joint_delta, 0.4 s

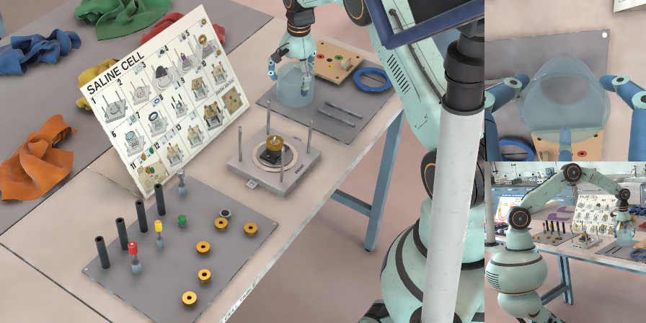R joints 30 47 71 5 56 2, 523 -310 62, 0 0 -100, 82 -57 0, 98, tips 0 -59 147, 49 28 146, -49 28 146. Torso joints 269. Base. Camera -181 870 1100, 43 -57 -70, -80 -60 -1

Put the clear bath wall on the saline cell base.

R500495500500505500481t500515500i479487498m519489498 B500500500
